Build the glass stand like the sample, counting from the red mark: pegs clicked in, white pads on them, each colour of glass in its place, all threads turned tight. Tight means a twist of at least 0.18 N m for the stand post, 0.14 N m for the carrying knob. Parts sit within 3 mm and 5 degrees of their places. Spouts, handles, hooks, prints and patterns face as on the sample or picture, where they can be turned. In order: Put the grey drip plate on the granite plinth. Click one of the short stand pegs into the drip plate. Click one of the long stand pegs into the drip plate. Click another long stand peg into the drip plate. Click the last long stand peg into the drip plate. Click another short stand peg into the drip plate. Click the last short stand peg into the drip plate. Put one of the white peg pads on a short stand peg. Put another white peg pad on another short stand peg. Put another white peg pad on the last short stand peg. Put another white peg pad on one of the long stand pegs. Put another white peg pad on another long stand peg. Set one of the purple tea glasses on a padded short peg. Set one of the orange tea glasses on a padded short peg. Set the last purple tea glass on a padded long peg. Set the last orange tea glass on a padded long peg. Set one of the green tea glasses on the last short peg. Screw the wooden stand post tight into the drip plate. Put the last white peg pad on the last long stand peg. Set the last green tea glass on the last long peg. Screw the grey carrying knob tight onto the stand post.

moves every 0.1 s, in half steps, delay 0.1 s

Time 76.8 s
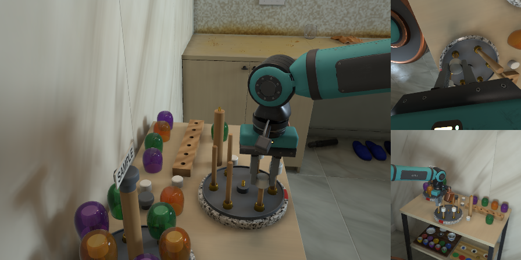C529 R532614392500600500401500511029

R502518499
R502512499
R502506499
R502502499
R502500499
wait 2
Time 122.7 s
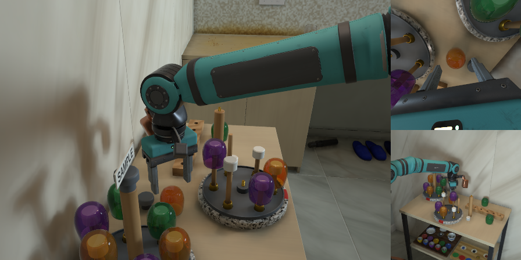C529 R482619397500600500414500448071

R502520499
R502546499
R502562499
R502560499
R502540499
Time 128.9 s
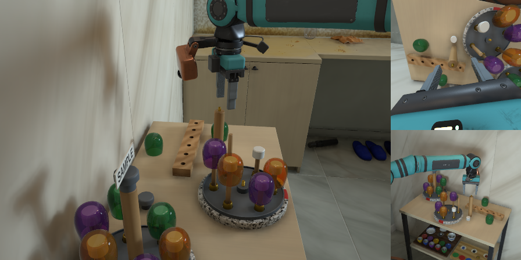C529 R515588449500600499532499405071

R504528617501458502500
R503540613503458501500
R504554606503458501500
R503570592502458499500
R504584575500458500500
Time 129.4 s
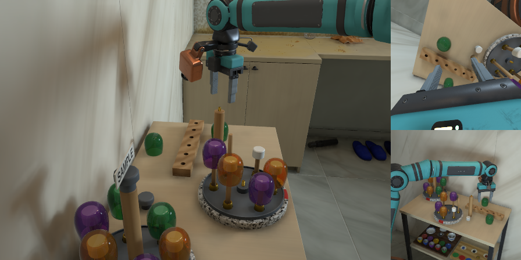C529 R516600476500600500564500423071

R503590555500462500500
R504588533500466500500
R502574518503472501500
R501554506503480501500
R501530502503488501500
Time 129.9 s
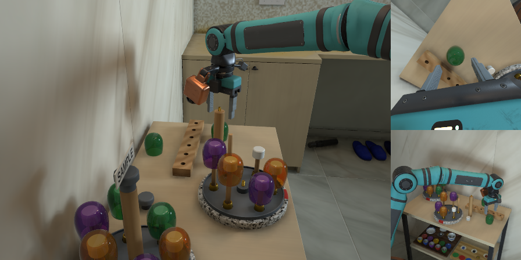C529 R516618483500600500580500440071

hold
hold
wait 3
R501520497
R501544497
R501562497
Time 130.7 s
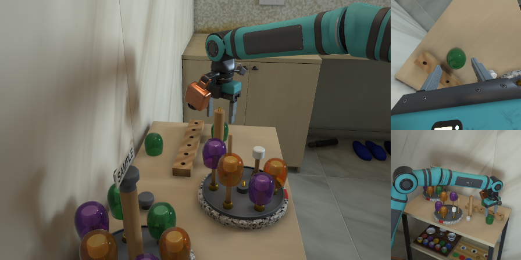C529 R516621483500600501581501441071

R503560498
R503540498
R503520498500500500483
hold
hold
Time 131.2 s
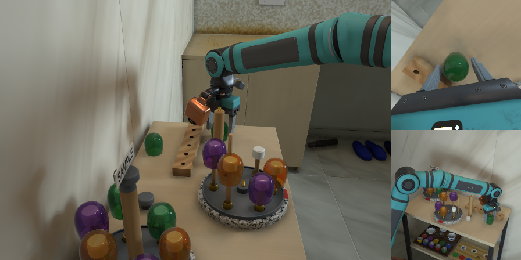C529 R516631483500600500581500441058

hold
R502496499
R502482499500498500500
R501464497500492500500
R501428494500482500500
R504400488500474500500
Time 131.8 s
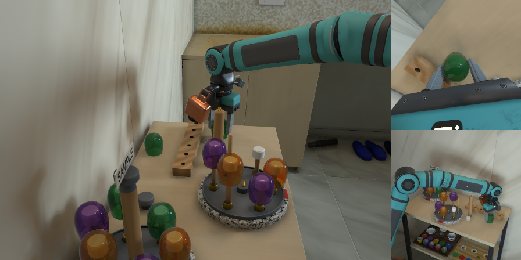C529 R516624482500600500585500447056

R509380480500468500500
R512372469500466500500
R515378456500464500500
R522388440500464500500
R527406422500466500500
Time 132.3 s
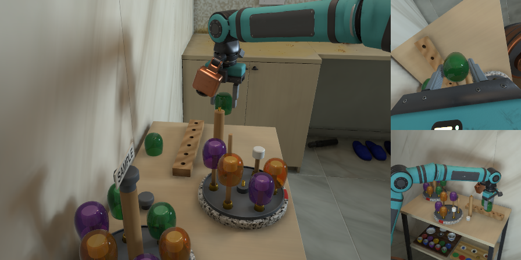C529 R518600475500600500595500469056

R534426406500466500500
R537454393500466500500
R540474382500466500500
R541494376499466498500
R543506375497464499500
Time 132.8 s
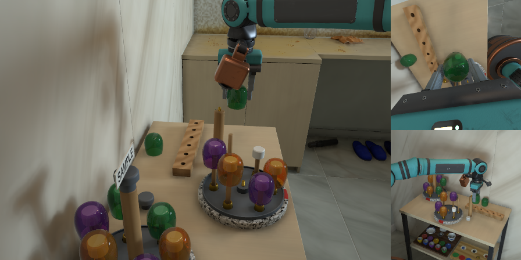C529 R526590451500600501600500495056

R543516375497464499500
R544524380498464501500
R537534393500468500500
R531542413500472500500
R518542445500480500500
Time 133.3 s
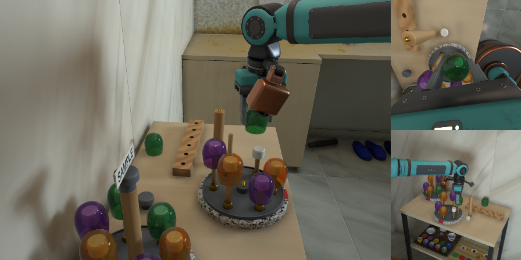C529 R535597426500600501598500522056

R510534470498486501500
R504520488
hold
hold
hold
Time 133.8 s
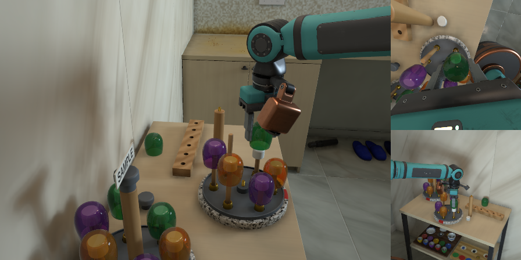C529 R536602423500600500596500528056

R502510499
R502526499
R502546499
R502558499
R502560499
R501554497
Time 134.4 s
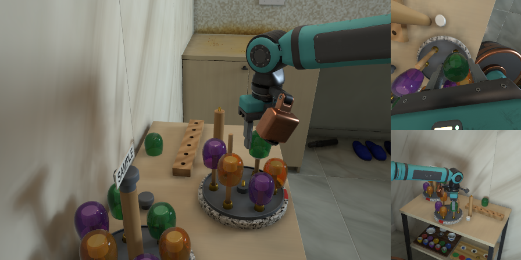C529 R536612423500600500596500528056

R501538497
R502524496
R502510499
hold
hold
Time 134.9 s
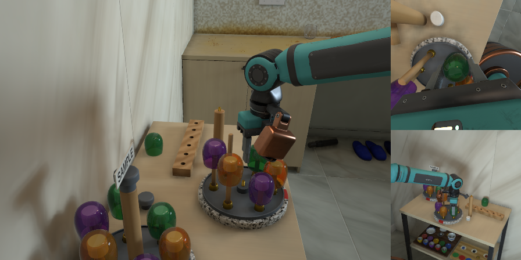C529 R536618423500600500596501528056

R502500499500500500511
hold
hold
hold
hold
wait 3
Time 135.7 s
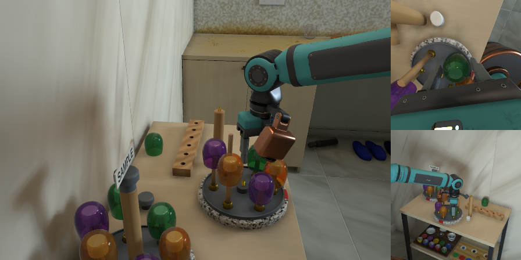C529 R536618423500600500596500528067

R503490498
R502478499
R502454499502498499500
R501424497
R493402504500494500500
R480394517500488500500
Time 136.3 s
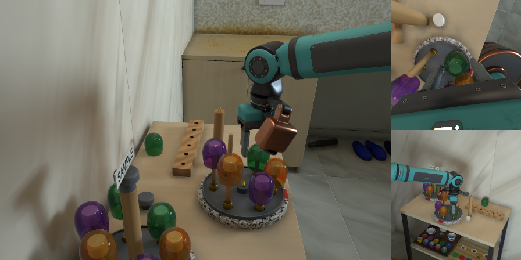C529 R536606423500600500596500529067

R460404538500482500475
R442420554500480500500
R429438567500478500500
R421454574500478500500
R423466573500480500500
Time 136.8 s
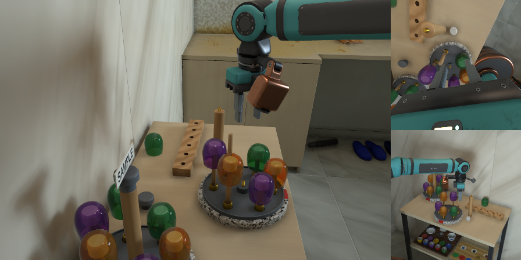C529 R523589435500600500590500543042

R432476565500484500500
R449490547501488502500
R470504528501492502500
R487508513501494502500
R497506502
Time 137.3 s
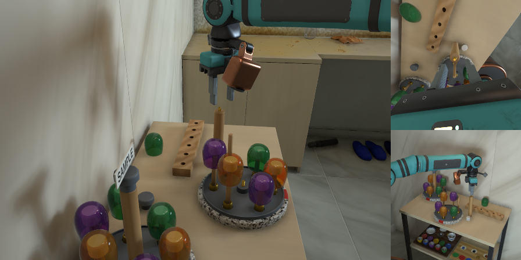C529 R512588445500600500586500551042

hold
hold
R502498499
hold
R502510499
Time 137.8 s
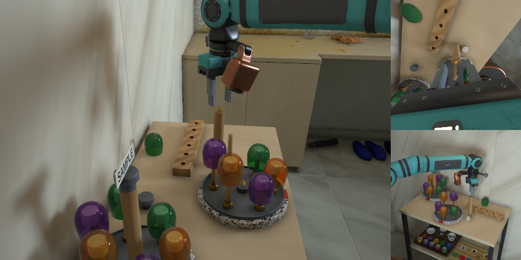C529 R512589446500600500585500552042

R502532499
R502552499
R502560499
R502550496
R502530496
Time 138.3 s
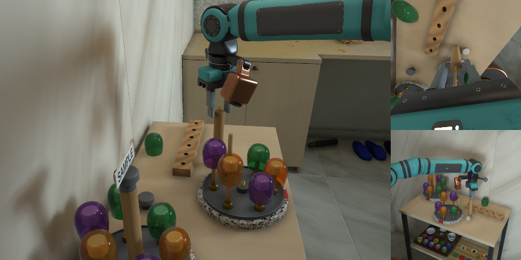C529 R512599446500600500585500552042

R501510497500500500479
R502500499
hold
hold
R502490499
R503476498502500499494
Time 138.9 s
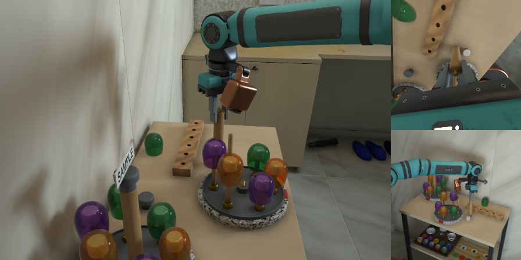C529 R512601446500600500585500552027

R507450496502498499500
R514420492500494500500
R527398483500490500500
R543388474500490500500
R556392461500490500500
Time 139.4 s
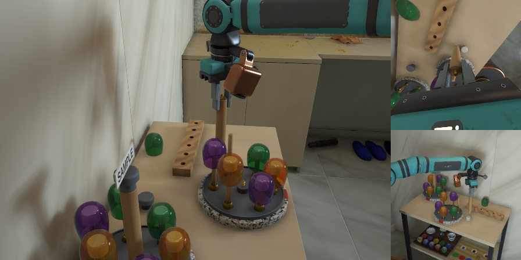C529 R515586444500600500583500555027

R564404447500490500500
R563420431500490500500
R555436414500490500500
R537458403500490500500
R515482395500490500500
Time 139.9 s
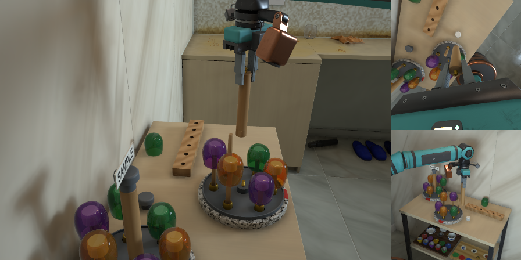C529 R527568430500600500579500562027

R498512398500490500500
R487542410500490500500
R484566432498490501500
R486580455498492501500
R493574476498494501500
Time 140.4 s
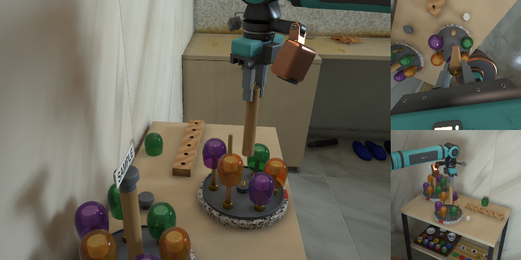C529 R526577410500600500573500568027

R497554488500494500500
R501530494
hold
hold
R502498499
